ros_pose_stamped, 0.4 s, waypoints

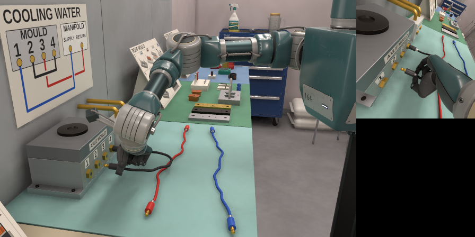R 586 -52 30, 30 -9 -95, -30 -95 0, 0, tips 18 37 106, 19 58 107, 6 45 62, -10 43 56, -22 42 51. Base. Camera 532 715 456, -12 -93 -34, -99 12 0
pose: {position: {x: 0.5857, y: -0.0516, z: 0.0298}, orientation: {x: 0.975, y: -0.152, z: 0.159, w: 0.023}}
gripper: {position: 0.0000}
thumb: {thumb_x: 0.0176, thumb_y: 0.0372, thumb_z: 0.1059}
index: {index_x: 0.0188, index_y: 0.0579, index_z: 0.1073}
middle: {middle_x: 0.0064, middle_y: 0.0452, middle_z: 0.0623}
ring: {ring_x: -0.0101, ring_y: 0.0430, ring_z: 0.0558}
little: {little_x: -0.0219, little_y: 0.0417, little_z: 0.0509}
base: {forward: 0.0000, left: 0.0000, turn_left: 0.000}

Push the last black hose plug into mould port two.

pose: {position: {x: 0.6073, y: -0.0560, z: 0.0338}, orientation: {x: 0.977, y: -0.157, z: 0.146, w: 0.020}}
gripper: {position: 0.0002}
thumb: {thumb_x: 0.0184, thumb_y: 0.0430, thumb_z: 0.1029}
index: {index_x: 0.0196, index_y: 0.0524, index_z: 0.1043}
middle: {middle_x: 0.0064, middle_y: 0.0452, middle_z: 0.0626}
ring: {ring_x: -0.0107, ring_y: 0.0426, ring_z: 0.0563}
little: {little_x: -0.0214, little_y: 0.0414, little_z: 0.0512}
base: {forward: -0.0001, left: 0.0000, turn_left: 0.000}
